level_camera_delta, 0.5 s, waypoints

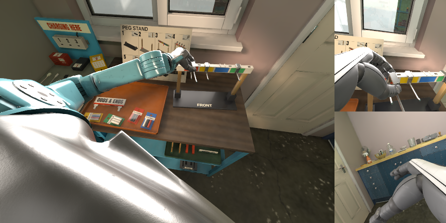R 500 503 -233, 45 34 83, 89 -25 -38, 96, tips 15 -12 123, 21 106 124, 4 106 125. L 106 338 464, 76 62 16, 11 12 -99, 25, tips 15 -27 124, 21 -66 125, 4 -67 125. Base. Head 38 55. Camera 603, 0 82 57, 100 0 0

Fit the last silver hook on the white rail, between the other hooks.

R500500500 L625482540487519505485t501486496i500509498m500505499 B500500500 E499500
